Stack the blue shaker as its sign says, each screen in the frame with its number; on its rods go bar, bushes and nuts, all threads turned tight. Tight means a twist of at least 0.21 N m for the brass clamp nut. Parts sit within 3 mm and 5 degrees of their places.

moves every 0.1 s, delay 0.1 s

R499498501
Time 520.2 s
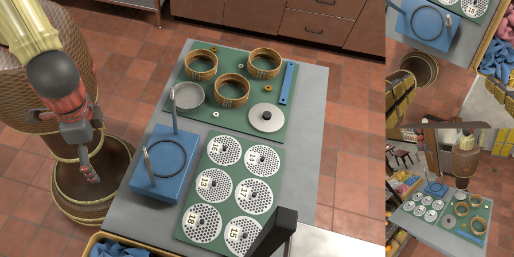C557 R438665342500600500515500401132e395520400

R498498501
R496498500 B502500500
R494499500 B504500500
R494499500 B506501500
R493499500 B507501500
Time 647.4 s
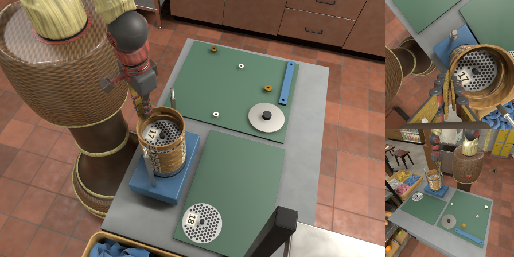C557 R463675380500600501564500423002e422518421

R499510501
R498506501499500500520
hold
hold
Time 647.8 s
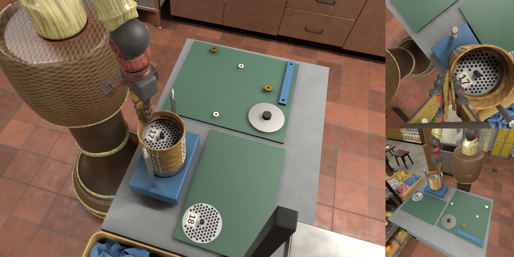C557 R463679380500600500564500423002e424520419

hold
R499499501
hold
hold
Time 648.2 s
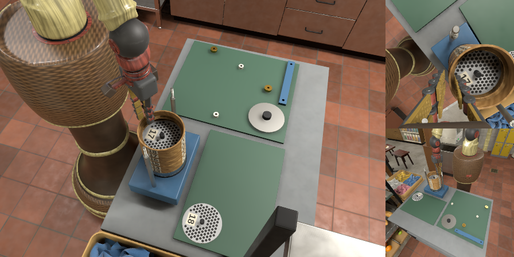C557 R463679380500600500564500423026e424521419

hold
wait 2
R499492501
R500484500
R504472498
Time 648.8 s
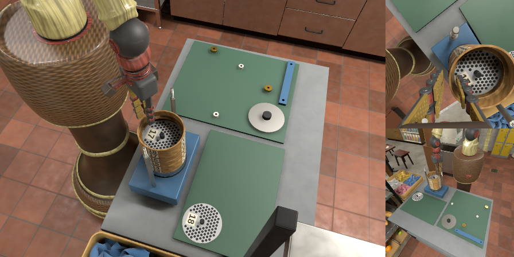C557 R463678380500600500564500423026e424520420

R510467495500500500510
R524472486
R537484478
R548494470
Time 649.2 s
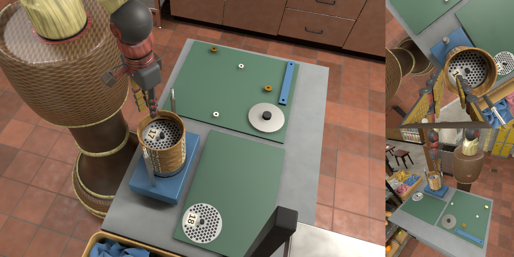C557 R470666376500600499564499423026e424517422

R553499468
R552503466
R548507466500500499500
R540517464
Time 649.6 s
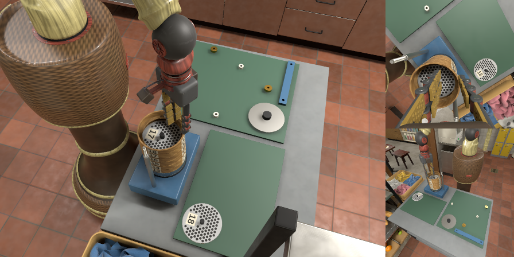C557 R492667362499600500564501423036e438526411

R532527461
R520539461
R510546462
R501551465
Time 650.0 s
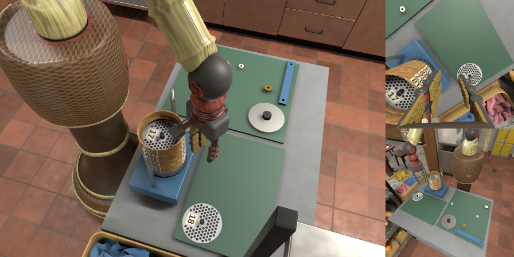C557 R504680346499600501564501423036e449542397

R496551466
R494552467
R495551467
R495549470
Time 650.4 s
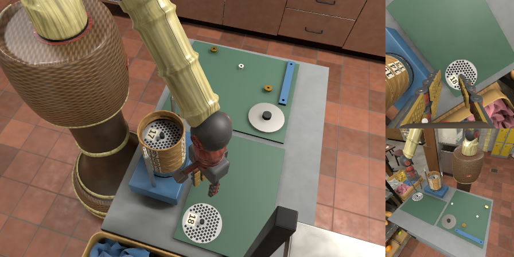C557 R504702332500600501564501423036e454560384

R495543473
R496530481
R497517488
R497506495
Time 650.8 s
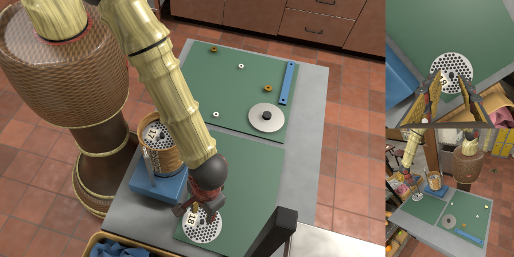C557 R504718322500600501564501423036e456573377

hold
R498499501
hold
R499500501
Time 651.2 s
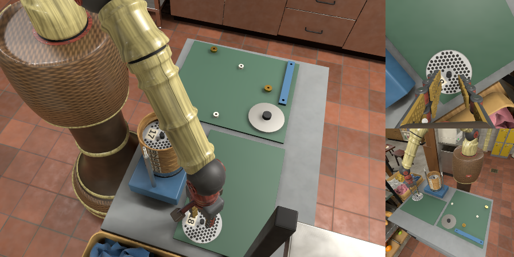C557 R503720321500600500564500423036e456574376

R499503501
R498507501
R497513502
R498517501500500500464
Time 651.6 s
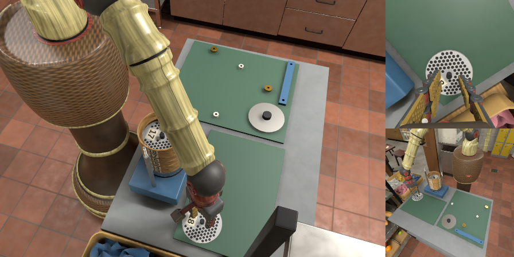C557 R503722321500600500564500423036e457576376

R498517501
R499511501
R499504501
hold
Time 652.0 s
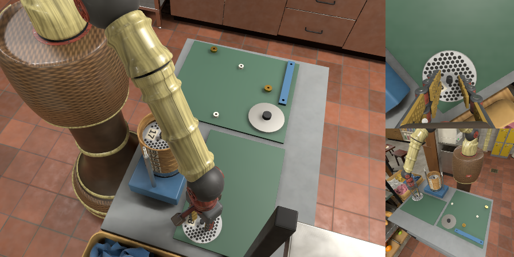C557 R503729321500600501564501423036e457581375

hold
hold
hold
hold
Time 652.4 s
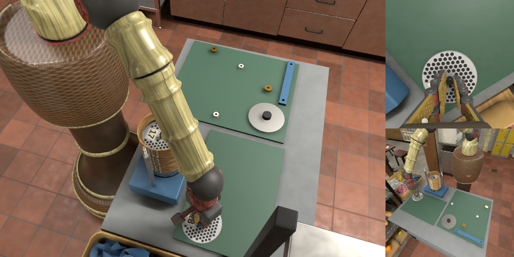C557 R503729321500600500564500423012e457581375

R499491501
R499481501
R499464504
R499451510
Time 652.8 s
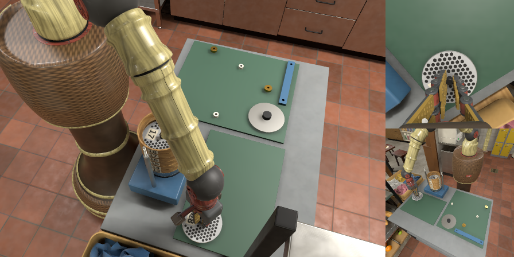C557 R503725321500600500564500423011e456575376

R501442518
R502441527500500500500
R502441533
R502442536
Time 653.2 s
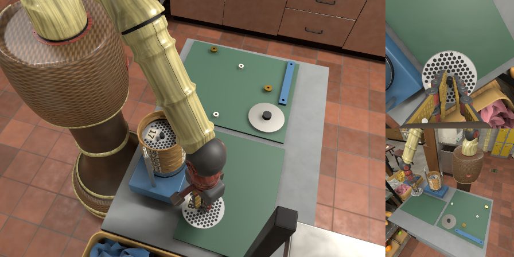C557 R503705328501600499564499423011e454560383

R502443536
R501443536
R497444537
R490446539
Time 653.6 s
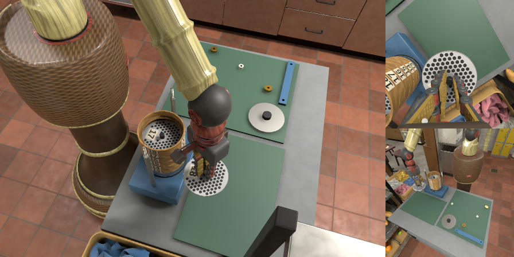C557 R504682342501600499564499423011e448541397

R477454540
R463464538
R450479534
R444491529
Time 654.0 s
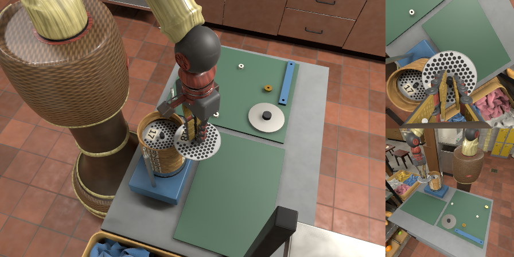C557 R494662359501600499564498423011e432522415

R449502523
R460509517
R476513510
R489513505
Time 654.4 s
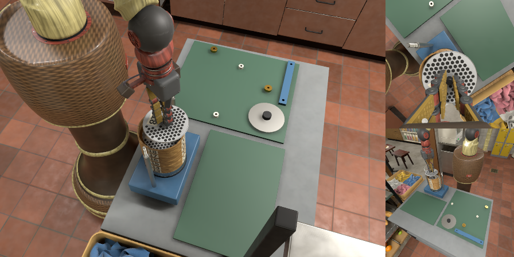C557 R476663367501600500564499423011e425518419

R497508502
R498504502
hold
hold
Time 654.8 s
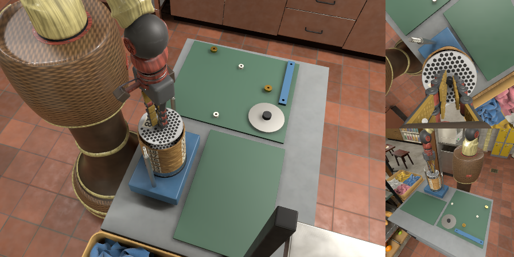C557 R474668368500600500564500423011e425520418

hold
hold
R500504500
R500509501
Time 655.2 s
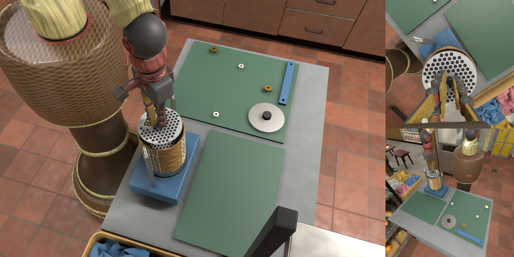C557 R473668368500600500564500423011e426520417

R499514502
R498514501
R498514501
R498513501
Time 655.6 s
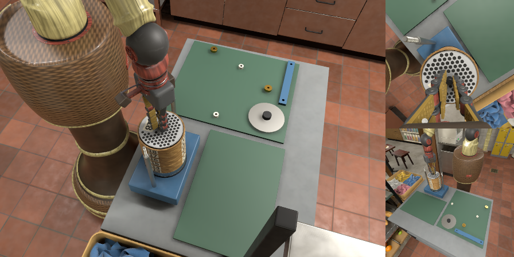C557 R474673368500600500564500423011e428522415

R499509501
R499505501500500500525
hold
hold
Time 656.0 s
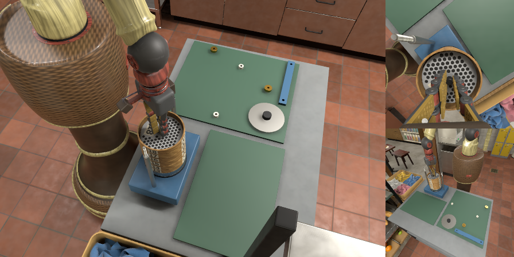C557 R474678368500600500564500423011e430525413

hold
hold
hold
hold
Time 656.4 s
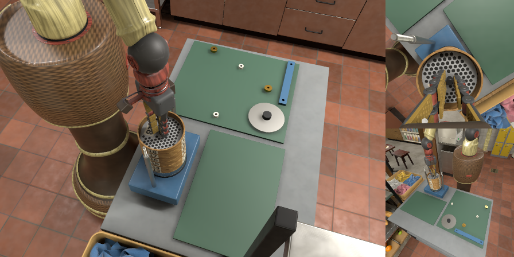C557 R473678368500600500564500423023e430525413

hold
hold
hold
R499491501
R500483501
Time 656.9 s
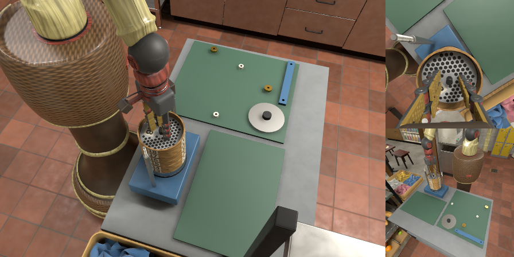C557 R474678368500600500564500423036e430525413

R504471501
R509466503500500500516
R522474506
R534489509
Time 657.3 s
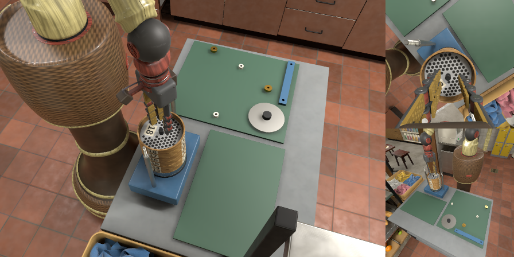C557 R476669369500600500564500423036e427520418

R545507516
R551518522
R551525527
R549526529
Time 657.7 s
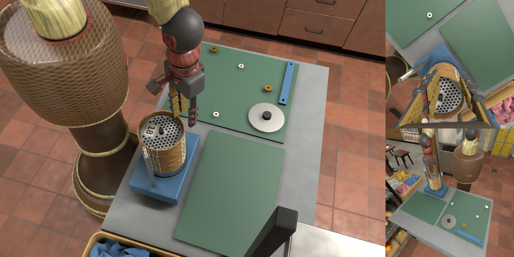C557 R496671376499600500564501423049e441526418

R546527531
R546527531
R546528530
R547529530
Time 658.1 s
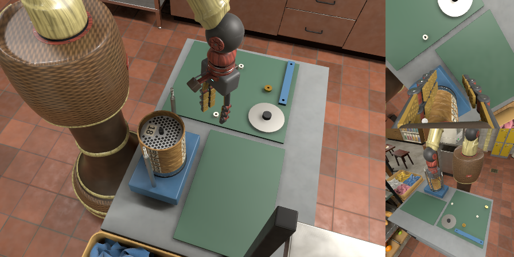C557 R514681386499600500563501423052e453534420

R548529530
R548529530
R547529530
R546528530
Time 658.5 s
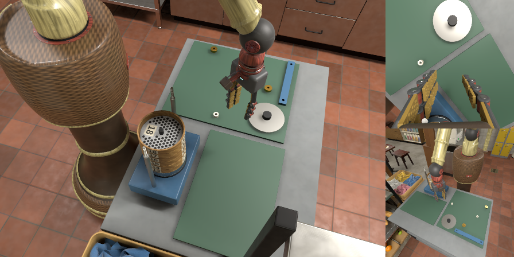C557 R534694399499600500564501423052e469546424

R547528530
R546528529
R540530525
R531530520
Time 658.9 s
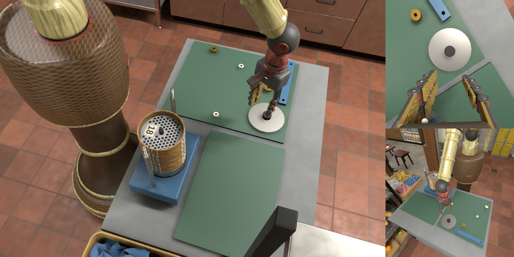C557 R554706411499600500564501423052e483562429

R517526512
R507517505
R500508501
hold
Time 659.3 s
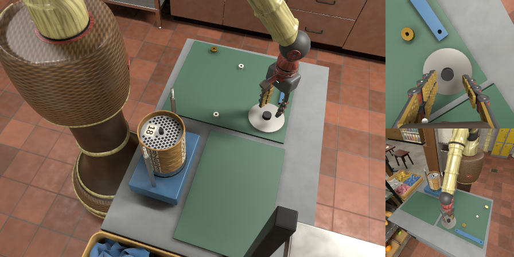C557 R563717416499600500564501423052e489574432

hold
hold
R497503502
R495507503
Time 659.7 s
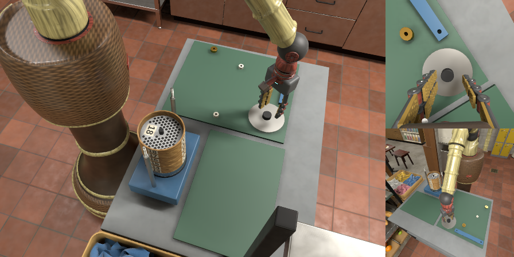C557 R563718416500600500564500423052e490575432

R495514503
R497517502500500499460
R498516501500500499460
R498511501500500500460
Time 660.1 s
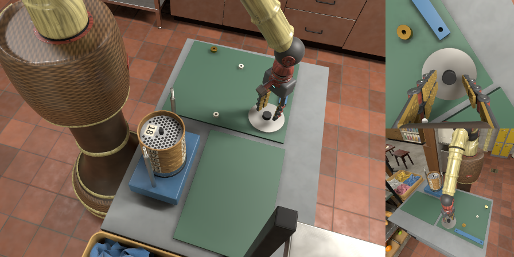C557 R562725417500600500564500423052e491579432

R499504501
R498501501500500500460
R499498501500500499462
hold
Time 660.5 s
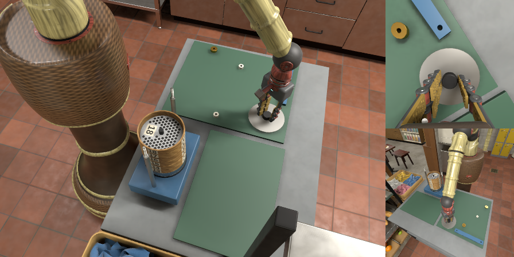C557 R562728417500600500564500423030e491581432

hold
hold
hold
hold
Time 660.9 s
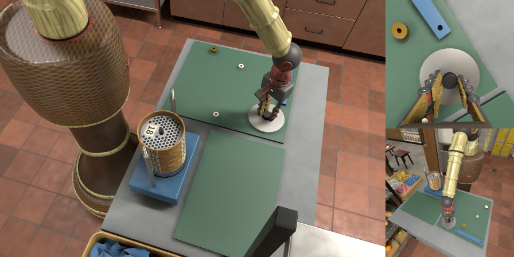C557 R562728417500600501563500423029e491581432

hold
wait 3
R498489501
R497480499
R492469493
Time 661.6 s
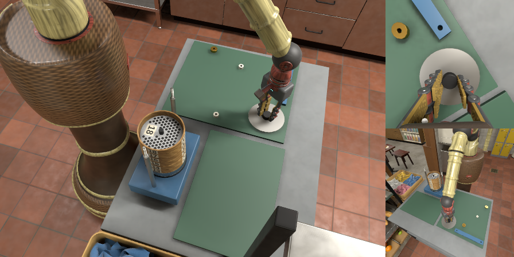C557 R562727417500600500563500423029e491580432

R483464485
R473459475
R465457468
R462456464
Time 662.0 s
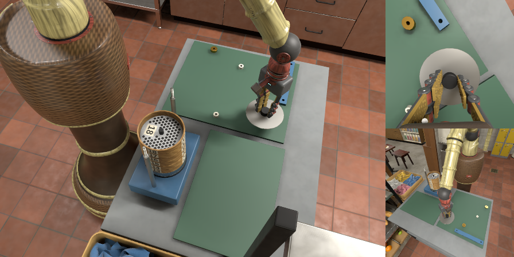C557 R556713411501600500564499423029e485567429

R462456463
R462457463
R462456464
R461456464
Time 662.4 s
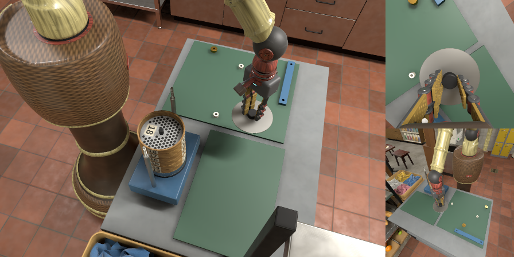C557 R540696396501600501564500423029e471550422

R461456463499500501500
R461456463
R461456463
R458458466
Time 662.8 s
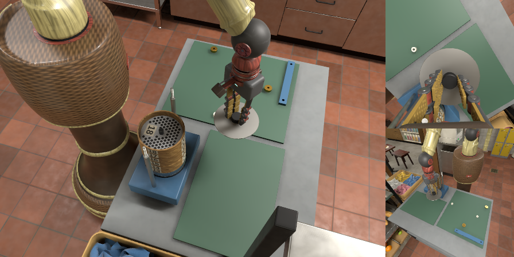C557 R525679380501600500564499423029e457537417

R453461469
R445467477
R439474485
R435485497
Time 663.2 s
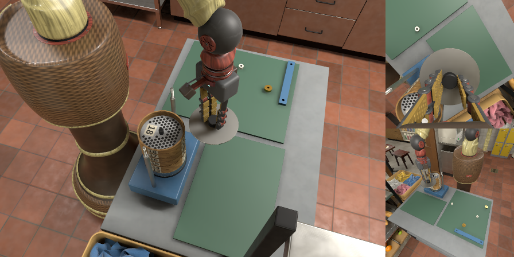C557 R503662367502600500564499423029e436523416

R435493504
R443502508
R455507507
R473512504
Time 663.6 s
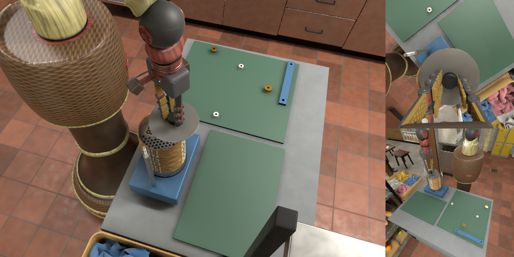C557 R478661368502600500564499423029e424518420

R488513501
R496510501
R498504501
hold
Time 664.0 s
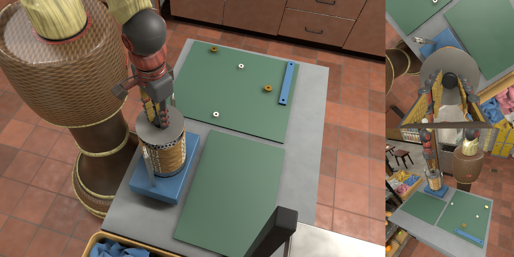C557 R474666368500600500564500423029e424519419

hold
hold
hold
hold
